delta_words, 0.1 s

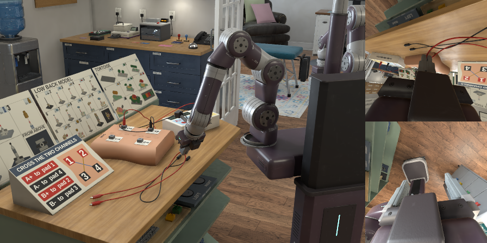R 614 546 1825, 0 100 0, 97 0 24, 94. L 6 678 1502, -25 80 54, -86 7 -50, 2. Base. Camera 1600, 0 35 94, 100 0 0

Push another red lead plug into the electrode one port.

R right 0 tipaway 0 L right 4 up 66 near 2 tipaway 11 cw 3 tipleft 5 close 2 B500500500
